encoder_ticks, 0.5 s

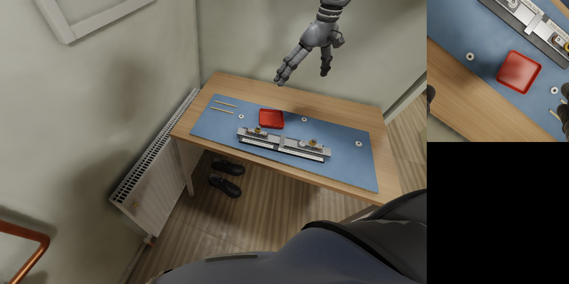R joints -21 130 17 116 -64 28 47, 634 -486 239, 0 0 -100, 0 100 0, 152, tips 0 -92 177, 15 90 178, -15 90 178. Torso joints 536. Base. Camera 140 -14 606, 60 -17 -78, -26 -96 1
1810,3529,2244,3373,1325,2372,2582,152,0,-92,177,15,90,178,-15,90,178,536,0,0,2048

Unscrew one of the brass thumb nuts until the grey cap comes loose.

1810,3527,2243,3372,1326,2371,2581,152,0,-92,177,15,90,178,-15,90,178,536,-29,15,2152
